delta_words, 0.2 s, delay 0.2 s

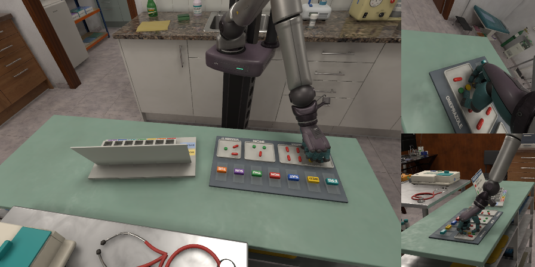R 380 605 486, 0 100 0, 42 0 -91, 12, tips 17 28 107, 17 66 108, 6 43 74, -10 41 66, -21 39 59. Base. Camera 1414, -3 69 72, 100 4 0

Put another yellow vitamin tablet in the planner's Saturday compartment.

R right 0 tipaway 0 close 7t501505499i501495500m500500500r500500500l499500500 B500500500
